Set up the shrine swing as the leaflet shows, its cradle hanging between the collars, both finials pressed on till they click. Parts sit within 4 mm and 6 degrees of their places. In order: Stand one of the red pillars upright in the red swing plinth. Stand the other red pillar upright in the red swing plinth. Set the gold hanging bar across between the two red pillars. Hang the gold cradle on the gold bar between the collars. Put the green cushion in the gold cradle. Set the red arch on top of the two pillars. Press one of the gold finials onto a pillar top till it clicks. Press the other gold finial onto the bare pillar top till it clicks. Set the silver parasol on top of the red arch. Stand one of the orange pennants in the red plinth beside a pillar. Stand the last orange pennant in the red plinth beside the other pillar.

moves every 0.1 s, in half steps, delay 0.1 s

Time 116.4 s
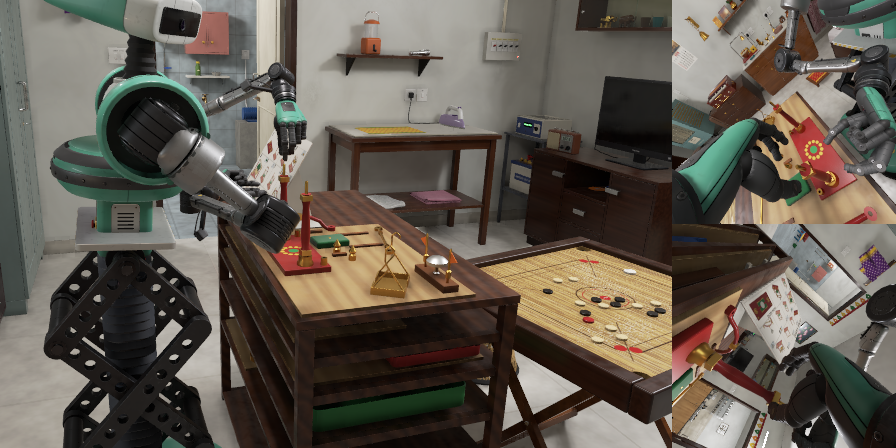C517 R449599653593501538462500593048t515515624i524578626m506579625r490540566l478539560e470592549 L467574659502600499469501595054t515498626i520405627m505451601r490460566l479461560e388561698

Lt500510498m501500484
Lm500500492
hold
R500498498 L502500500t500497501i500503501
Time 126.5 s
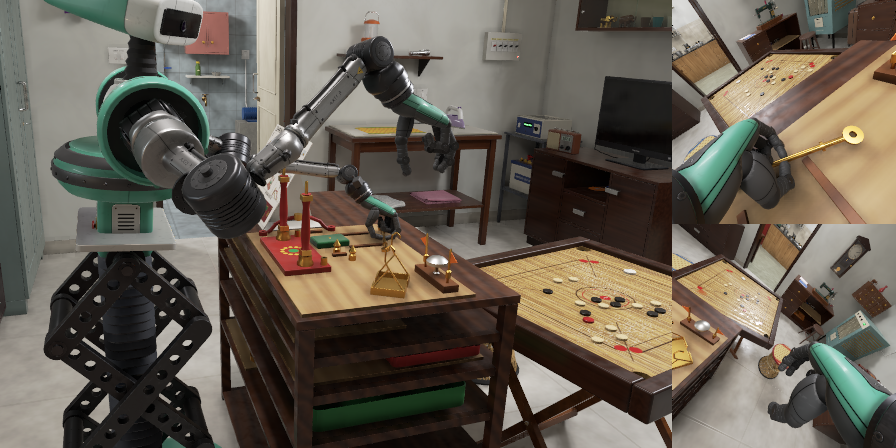C517 R541554520507600502593493535048t515515624i523578626m506579625r490540566l478539560e463556465 L539637674506596474401504490000t517465606i520447608m506456564r490459557l478459552e431579668

L500474500m500500502r500499502l500500501
L500482502t501497498i500503498
L500490500r500500501
Lt501495498i501504498r500500499
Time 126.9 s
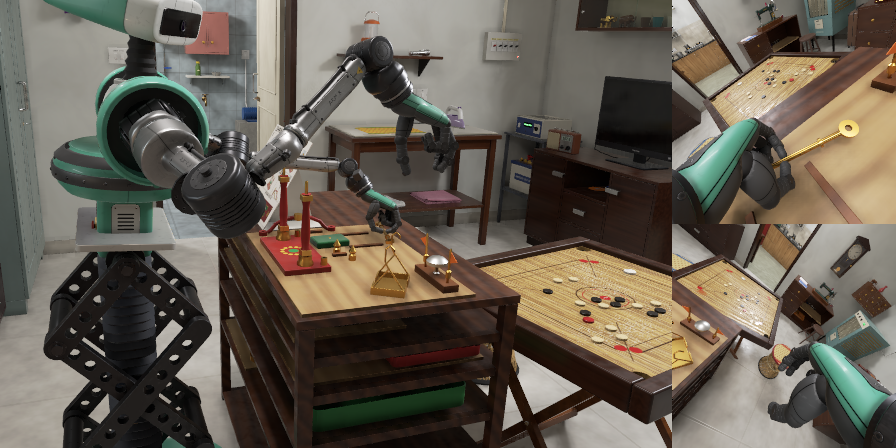C517 R541554520507600502593493535048t515515624i523578626m506579625r490540566l478539560e463556465 L539633674506596474401504490000t518465606i519446608m506456565r490458558l478459553e430578670

Lm500500499r500499498l500500499
Lt501495498i501505497m500499498
Ll500499499
Lt501494498i501506497
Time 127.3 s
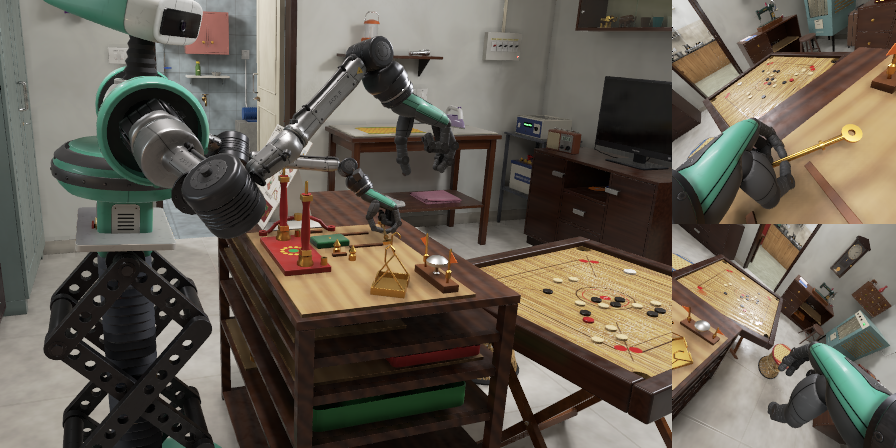C517 R541554520507600502593493535048t515515624i523578626m506579625r490540566l478539560e463556465 L539633674506596474401504490000t518465606i519446608m506455564r490457557l478459552e430578670

Li501506497m500500499r500500499
hold
L500496500
R498492500e500494500 L500490500e502490496
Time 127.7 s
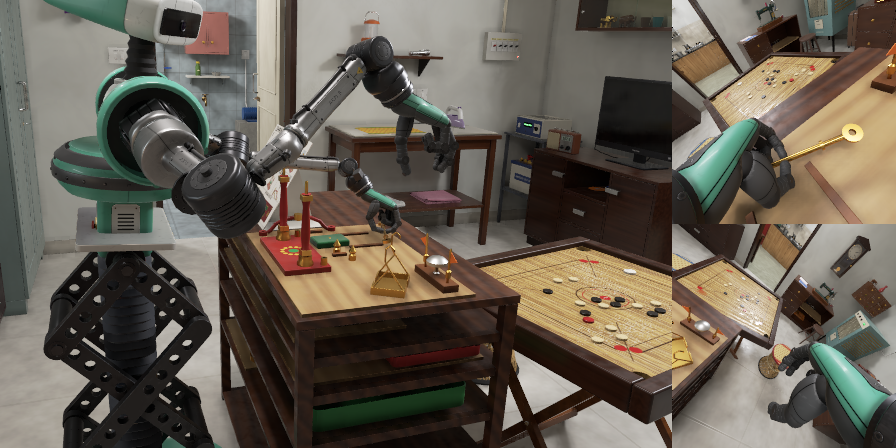C517 R541554520507600502593493535048t515515624i523578626m506579625r490540566l478539560e463556465 L539633674506596474401504490000t518464607i519447608m506455563r490457556l478458551e430578670

R498478498e498482502 L500476500e502480490
R498464498e498470502 L500462500e504468482
R498456498e500462504 L498454498e504462480
R498446498e502458506 L498446498e502456484
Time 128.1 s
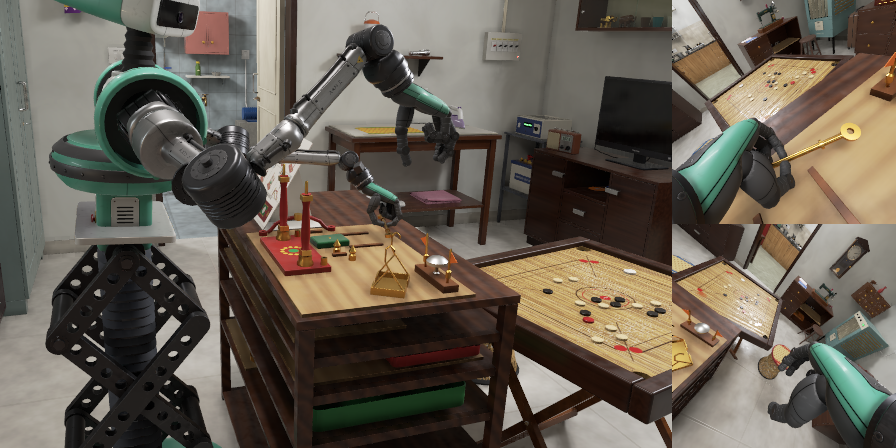C517 R540547520507600502593493535048t515515624i523578626m506579625r490540566l478539560e463551465 L539626674506596474401504490000t518464607i519447608m506455563r490457556l478458551e431572667

R500450500e502458506 L498450500e502456486
R500456502e500462504 L498456500e504456486
R500462502e498462502 L500462500e504454484
R500460500e498462502 L500460500e506452486
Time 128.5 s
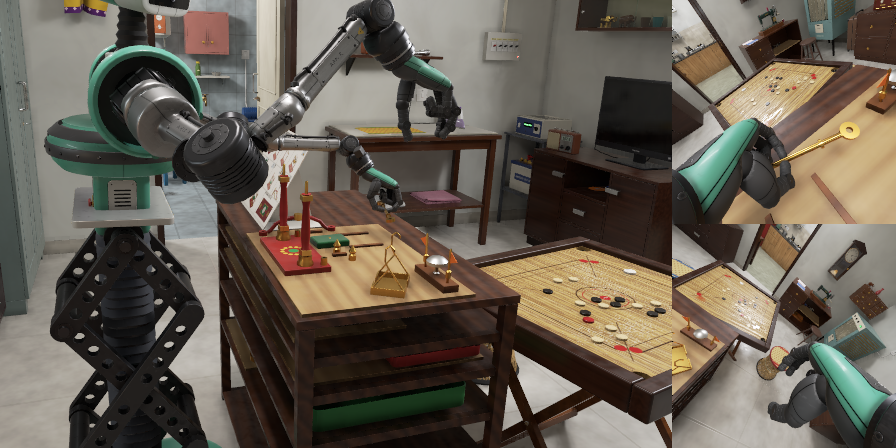C517 R540537520507600502593493535048t515515624i523578626m506579625r490540566l478539560e463542467 L539616674506596474401504490000t518464607i519447608m506455563r490457556l478458551e431562664

R500460498e498462502 L500458498e504452488
R500462500e496460500 L498462500e504452488
R500460500e498460502 L498460500e506452488
R500458500e500458502 L500458498e506450488
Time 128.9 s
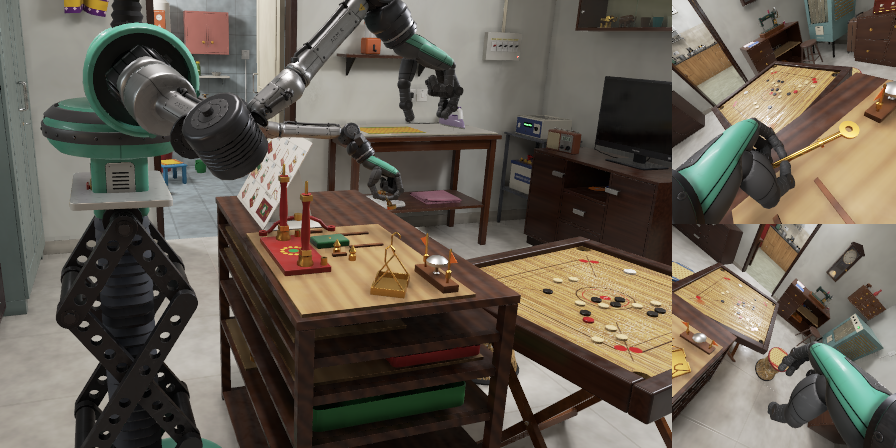C517 R540528520507600502593493535048t515515624i523578626m506579625r490540566l478539560e463533467 L539607674506596474401504490000t518464607i519447608m506455563r490457556l478458551e432552661

R500458500e498458502 L500458500e506450490
R500460500e498458502 L498458500e506452490
R500458500e500458502 L500456498e504452490
R500460500e498458500 L498462500e506452490
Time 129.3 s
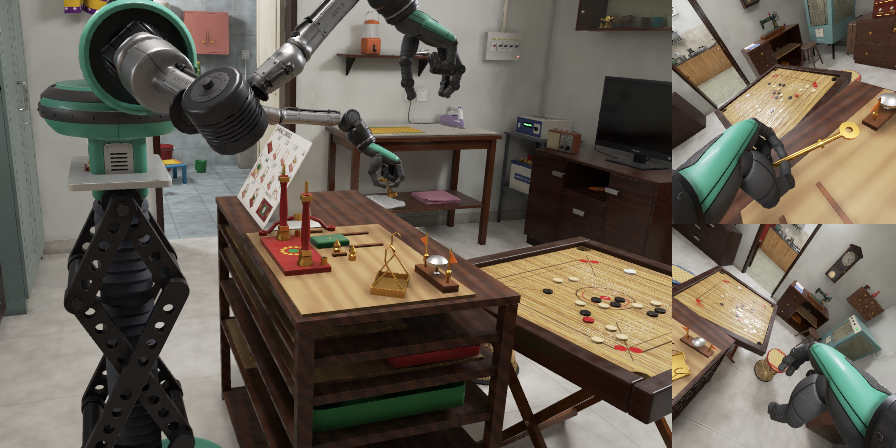C517 R541519520507600502593493535048t515515624i523578626m506579625r490540566l478539560e463524468 L539598673506596474401504490000t518464607i519447608m506455563r490457556l478458551e433541659

R500470500e494462496 L498472500e508452488
R500484500 L500484498e508472492
R500496500 Le504492496
hold
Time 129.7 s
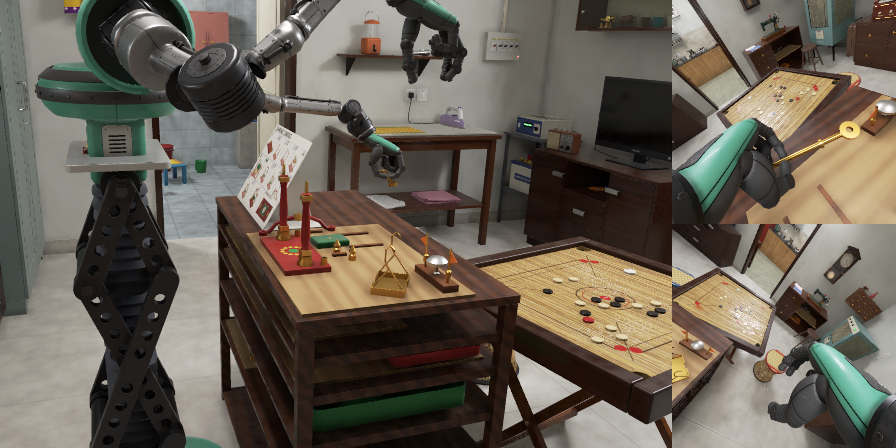C517 R541515520507600502593493535048t515515624i523578626m506579625r490540566l478539560e462519467 L539594673506596474401504490000t518464607i519447608m506455563r490457556l478458551e434535657

hold
L500494502
hold
L494494498
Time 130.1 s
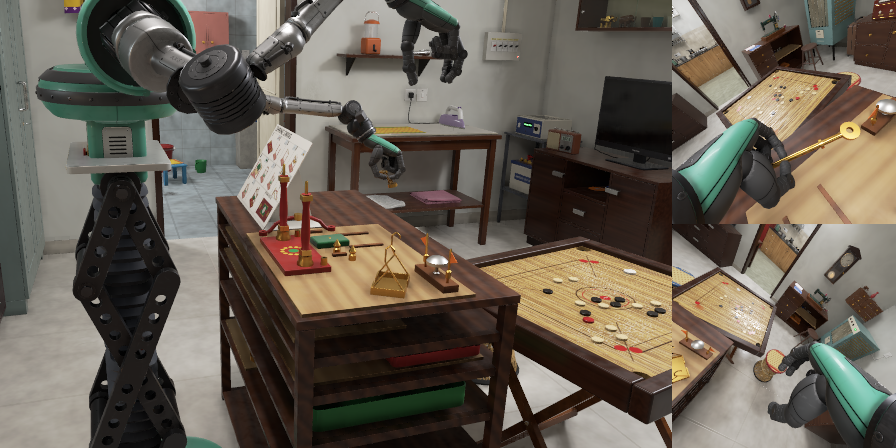C517 R541515520507600502593493535048t515515624i523578626m506579625r490540566l478539560e462519467 L539594674506596474401504490000t518464607i519447608m506455563r490457556l478458551e434535657

L488492494500500502500
L474488486500496504500
L454478476498492506500
L436474466498492508500
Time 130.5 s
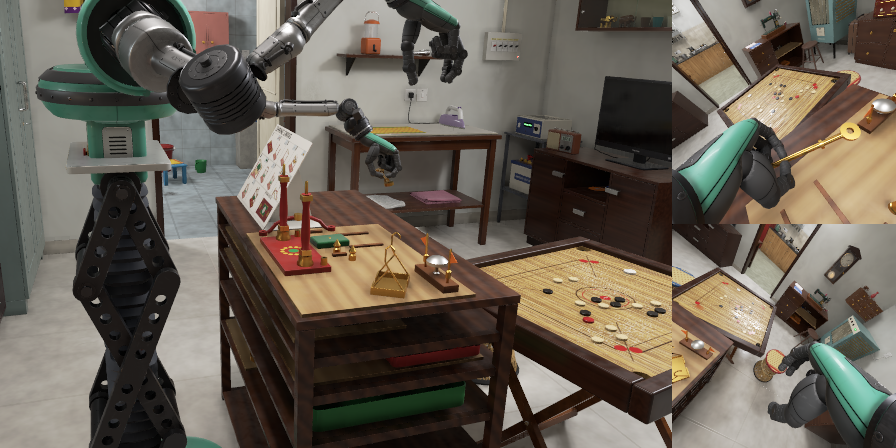C517 R541515520507600502593493535048t515515624i523578626m506579625r490540566l478539560e463519467 L533592671504596474401501487000t518464607i519447609m506455563r490457556l478458551e426545661

L426468458498490508500
L420468452498488510500
L418470452498488512500
L420472452498488512500
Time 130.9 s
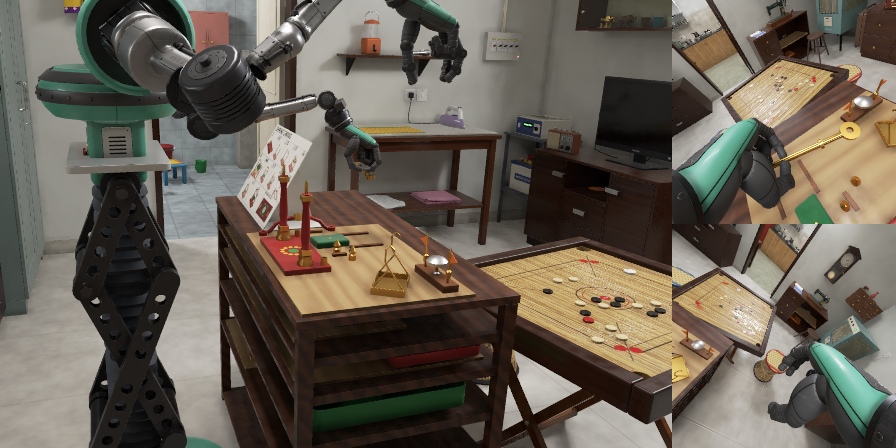C517 R541515520507600502593493535048t515515624i523578626m506579625r490540566l478539560e463519467 L516586661500596474402495479000t518464607i519447609m506455563r490457556l478458551e410555665

L420474450498488512500
L418476450498490512500
L418478452498490512500
L418480452498488512500
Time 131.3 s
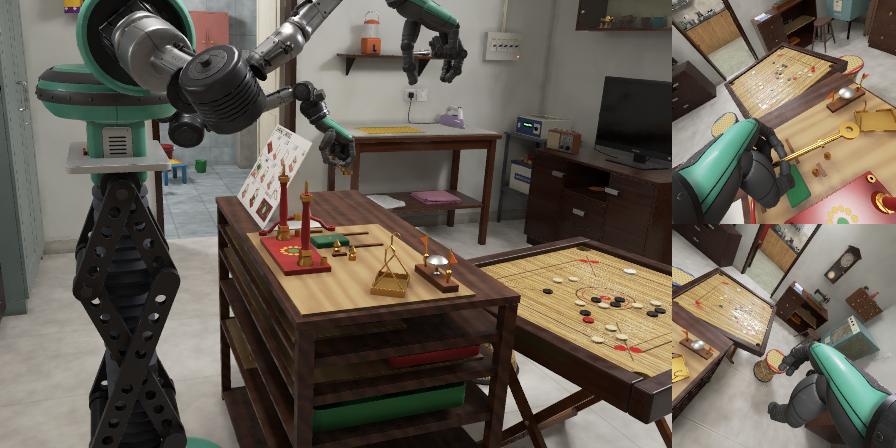C517 R541515520507600502593493535048t515515624i523578626m506579625r490540566l478539560e463519467 L499581650495596473405487471000t518464607i519447609m506455563r490457556l478458551e398560666

L418484452498488514500
L422488452498488512500
L430494456498490512500
L442496466498492510500
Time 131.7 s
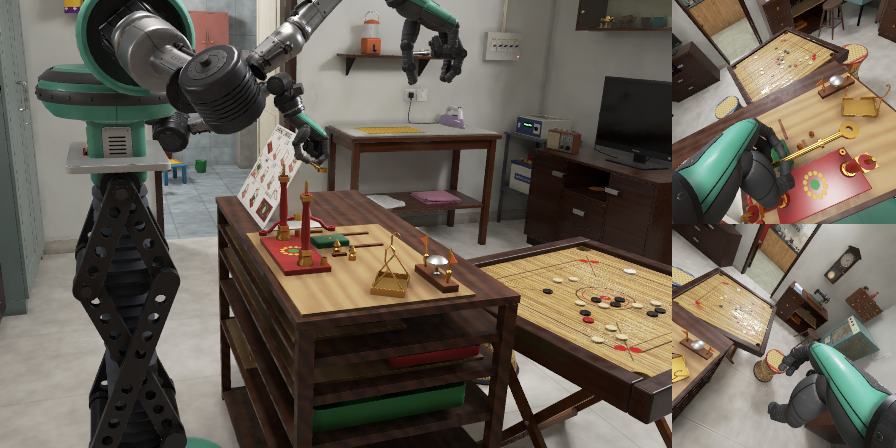C517 R541515520507600502593493535048t515515624i523578626m506579625r490540566l478539560e463519467 L482579640490595471409480463000t518464607i519447609m506455563r490457556l478458551e389564665

L460498478t501494496i501505497l501500499
L478498488500498504500
L492498494
hold
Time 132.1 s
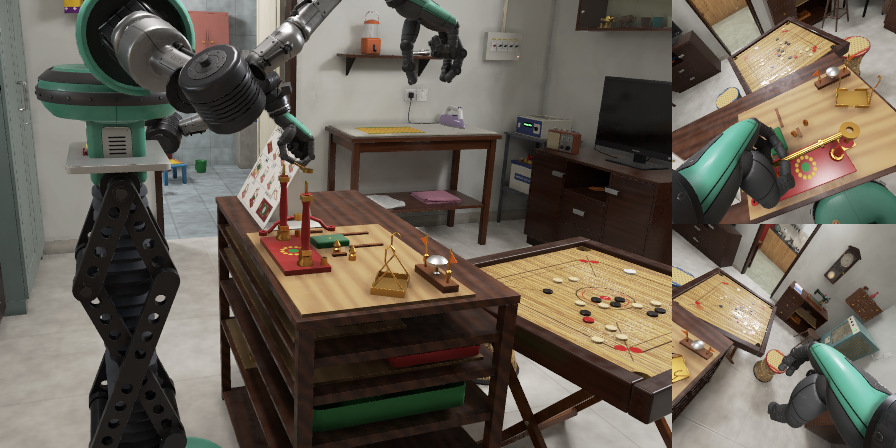C517 R541515520507600502593493535048t515515624i523578626m506579625r490540566l478539560e463519467 L476579636488595471411477461000t518464606i519446609m506455563r490457556l478458551e386565664

hold
hold
hold
hold
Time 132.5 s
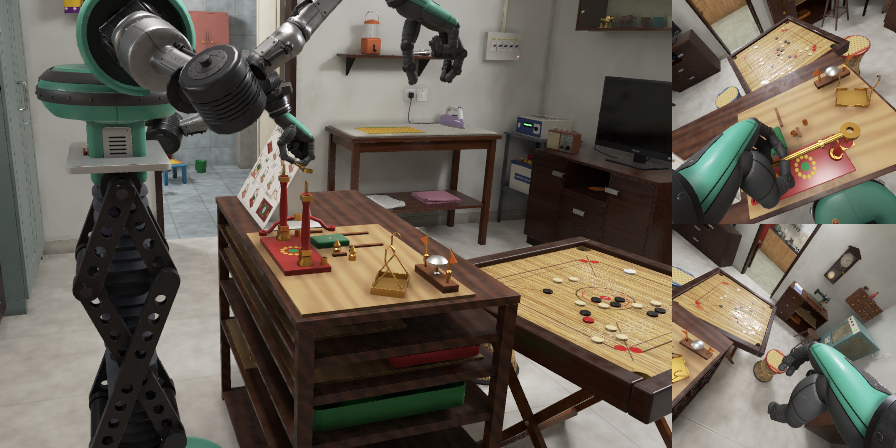C517 R541515520507600502593493535048t515515624i523578626m506579625r490540566l478539560e463519467 L476579636488595471411477461000t518464606i519446609m506455563r490457556l478458551e386565664

L500502500500500498500
L500506500502500494500
L498506498504502490500
L498508498506502490500
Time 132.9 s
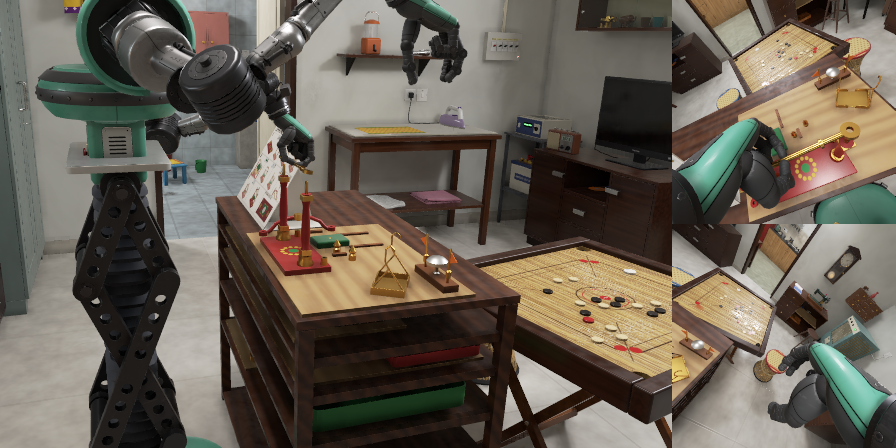C517 R541515520507600502593493535048t515515624i523578626m506579625r490540566l478539560e463519467 L476580636492596472410481461000t518464605i519446609m506455563r490457556l478458551e384565664

L500512498506500490500
L500512498504500490500
L500510498502502492500
L500510498
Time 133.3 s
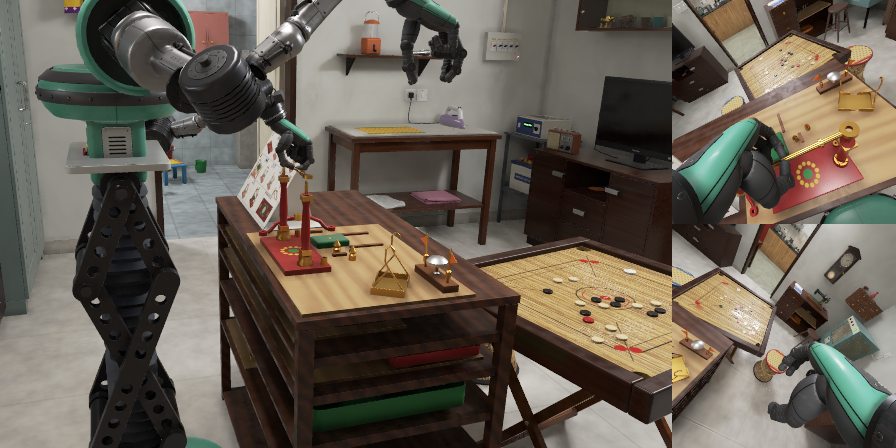C517 R541515520507600502593493535048t515515624i523578626m506579625r490540566l478539560e463519467 L476583636498597475409488461000t518464605i519446609m506455563r490457556l478458551e380565664

L500514498502500498500
L500516500
L498518502
L498520500
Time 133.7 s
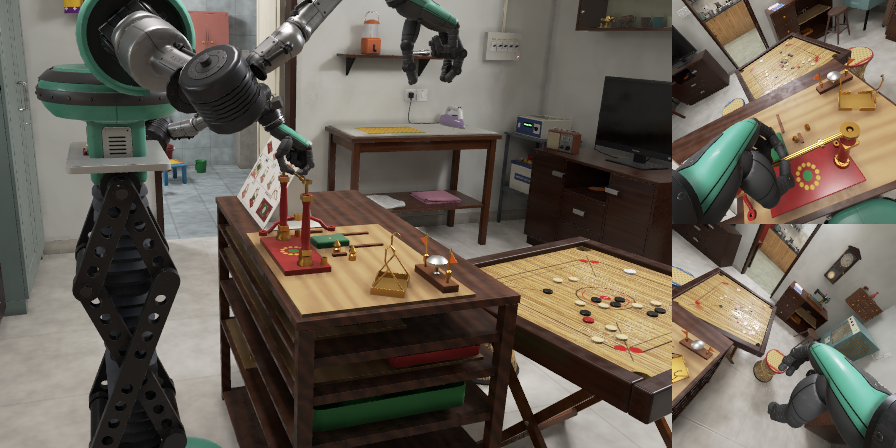C517 R541515520507600502593493535048t515515624i523578626m506579625r490540566l478539560e463519467 L476586636499597476408489461000t518464605i519446609m506455563r490457556l478458551e378566664

L500520500t500495498i501506496
L500518500
L500516500
L500510500
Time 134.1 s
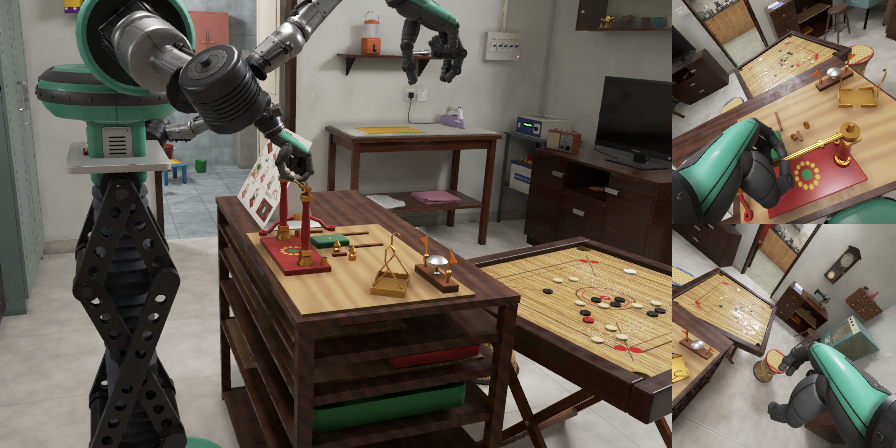C517 R541515520507600502593493535048t515515624i523578626m506579625r490540566l478539560e463519467 L476591636499597476408489461000t518464606i519446609m506455563r490457556l478458551e376566663

L500506500
hold
hold
hold
hold
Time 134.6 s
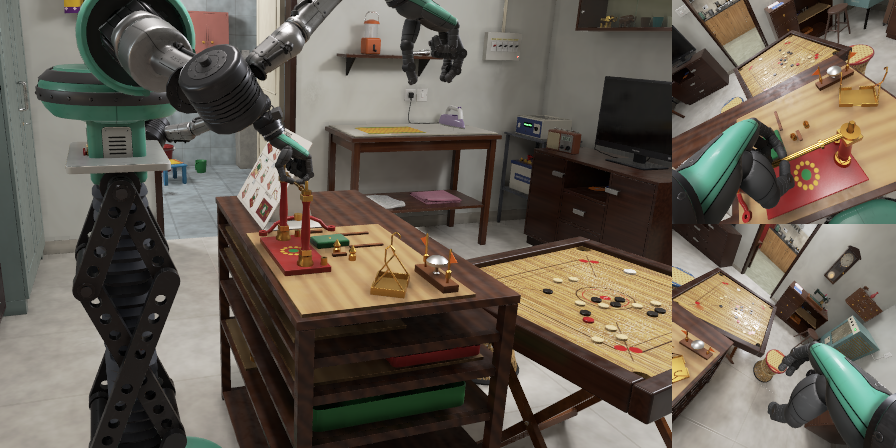C517 R541515520507600502593493535048t515515624i523578626m506579625r490540566l478539560e463519467 L476592636499597476408489461000t518464606i519446609m506455563r490457556l478458551e376566663

hold
Lt501497499i501503499
Lt500500501i500501500
Lt500501500i500499500
Lt500502499i500498499
L500502500t500502499i500498499
Lt500503500i499497500
Lt500506501i499492500m500501504r500500503l500501503
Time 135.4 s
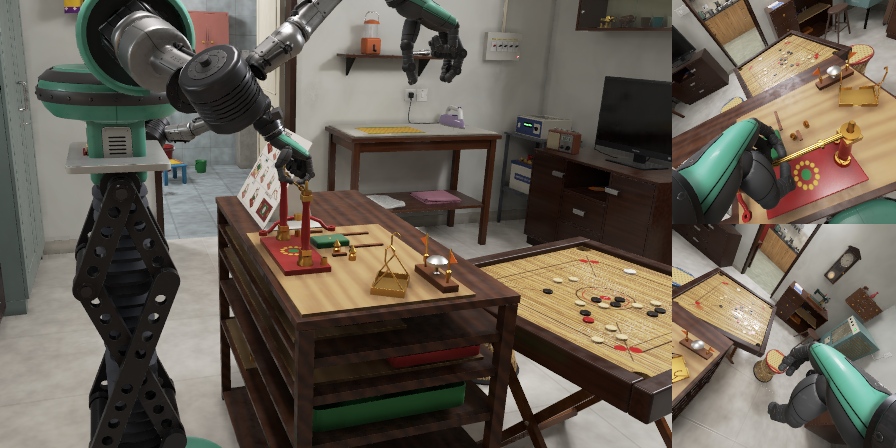C517 R541515520507600502593493535048t515515624i523578626m506579625r490540566l478539560e463519467 L476592636499597476408489461003t518467606i519444608m506455563r490457556l478458551e376566663

Lt500504501m500501506r500501504
Lt500501500m500500506r500502507l501502506
Lm500500506l500501503
L500496500m500500505r500500504
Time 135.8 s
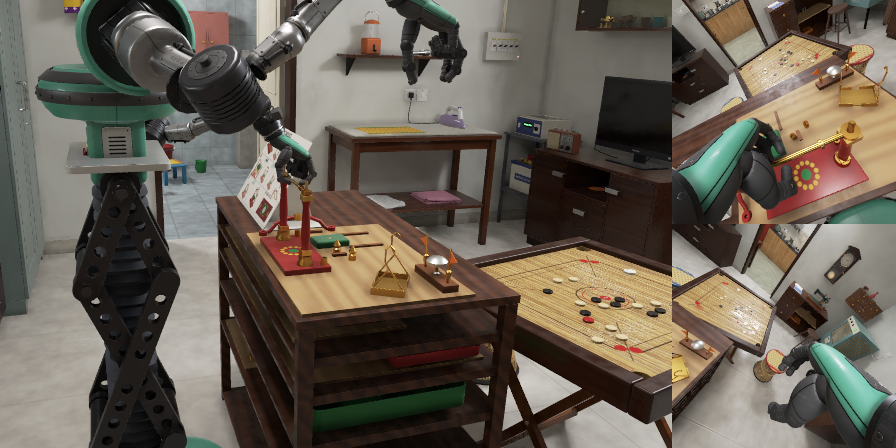C517 R541515520507600502593493535048t515515624i523578626m506579625r490540566l478539560e463519467 L476592636499597476408489461009t518470606i518436608m506456570r490459562l479460556e376566663

L500492500m500501504r500500502l500500502
L500484500m500500503r500500502
L500474500
L500466500r500501502l500500502
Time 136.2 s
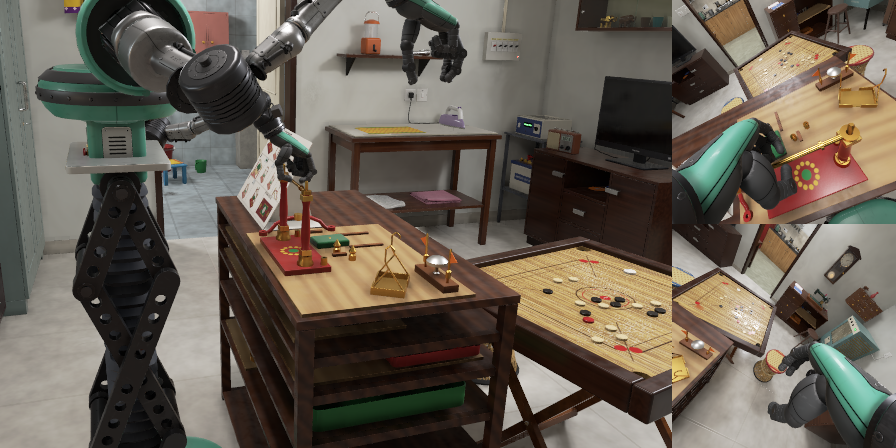C517 R541515520507600502593493535048t515515624i523578626m506579625r490540566l478539560e463519467 L476589636499597476408489461009t518470606i518436608m506456574r490459565l478460558e377566664

L500464500
L500468500
L500474500l501501501
L500484502
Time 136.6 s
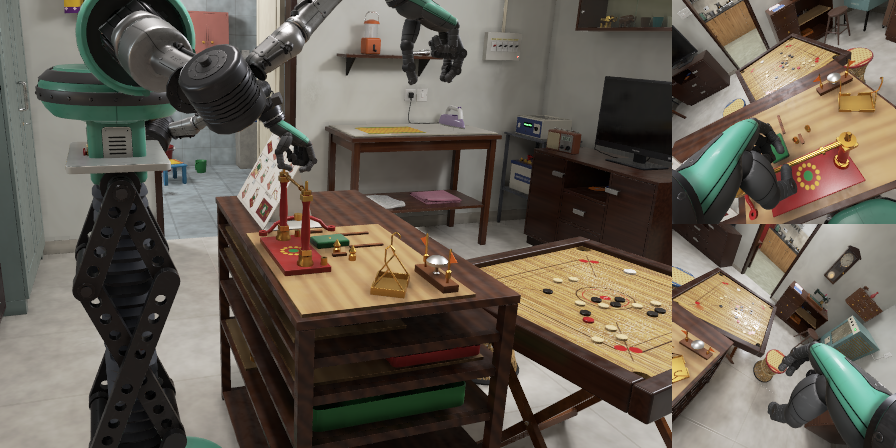C517 R541515520507600502593493535048t515515624i523578626m506579625r490540566l478539560e463519467 L476582636499597476408489461009t518470606i518436608m506456574r490460566l478460559e380565664

hold
hold
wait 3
R498508508t500506500i500494500m500495500 L498494508
R496520516500502500500t500511500i500488500m500489500 L496486520502500500500
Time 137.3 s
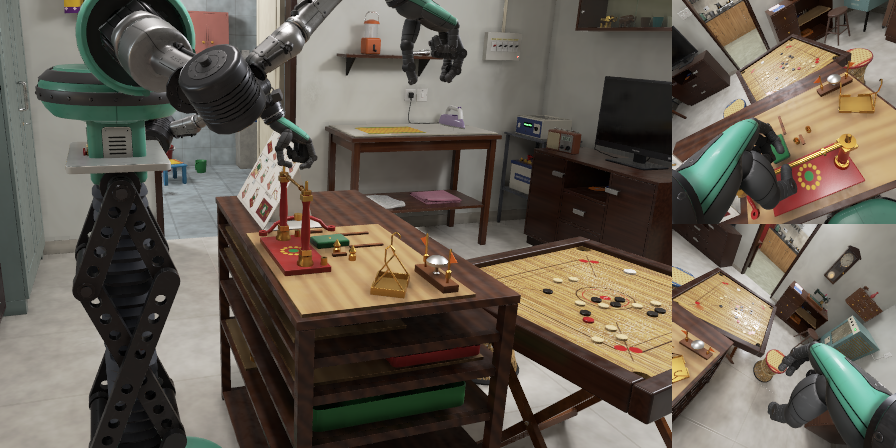C517 R541515520507600502593493535048t515515624i523578626m506579625r490540566l478539560e462519467 L476581636499597476408489461009t518470606i518436608m506456574r490460566l479461560e380565665

R494536530500506500500t500512500i500487500m500488500 L496474538504500498500
R494552540500510500500t500511500i500494500m500488500 L494464554506500498500
R490568552500512498500t500503500i500494500m500495500 L492454570508502498500
R490576560500512498500t500503500m500496500 L492448580508502496500
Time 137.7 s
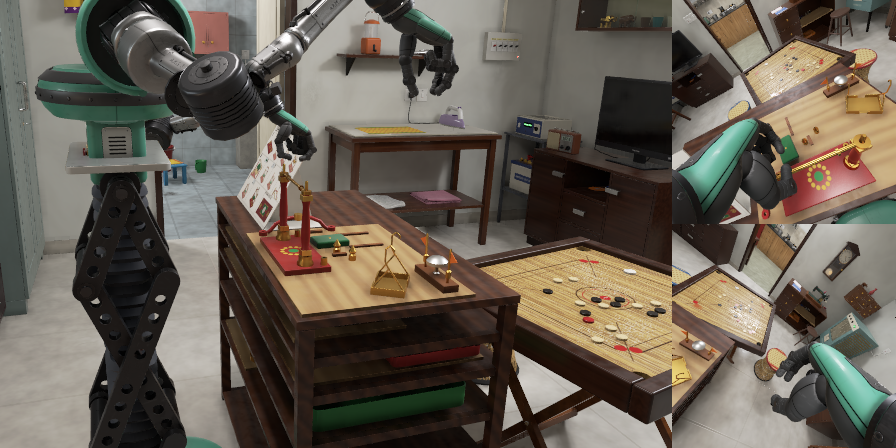C517 R539524527507600502595493530022t515528624i524566626m506565625r490540566l478539560e462523468 L475575645500598479408492461009t518470606i518436608m506456574r490460566l479461560e379561670

R488580562500512500500i500497499m500499499 L490446584508502496500
R488582562502512500500t501508498i500496499m500496499r500500498l501500498 L490446584508502498500
R488584560502514498500t500501500i500499500m500500501r501500500l501500500 L490444584510500498500
R490584560500514498500t501505499i500497500m500498500r500500499l500500499 L492444584510500496500
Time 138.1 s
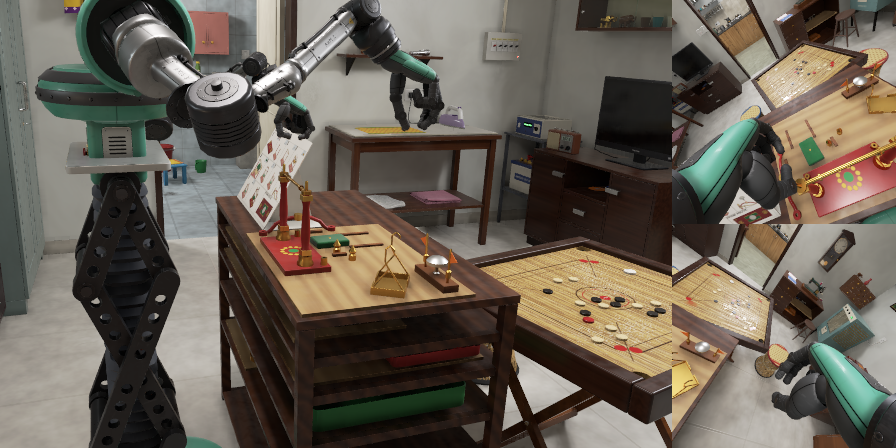C517 R537542540508600502597492521014t515533624i524561625m506561624r490540565l479539559e462532473 L473563663502599486408496462009t518470606i518436608m506456574r490460566l479461560e376555677

R490584558500512500500t500498501i500501500m500501501r500500501l500500501 L492444584510502496500
R488584560500512500500 L490446584510502498500
R488584560500512498500i500502500 L490446584508500498500
R490584560500512498500 L490446584508500496500
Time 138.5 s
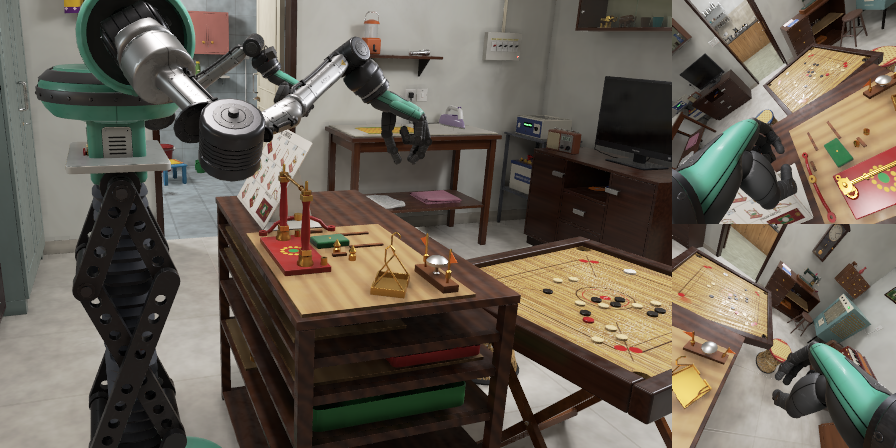C517 R534560553509600501599491511015t515532624i524561625m506562625r490540566l479539559e463542481 L471551682504600493407501463009t518470606i518436608m506456574r490460566l479461560e375548683

R490586558500512498500 L490446584510502496500
R488586558500514498500 L492446580510502498500
R488586560500514500500 L492452572508500498500
R490584560500512500500 L492458562508500498500
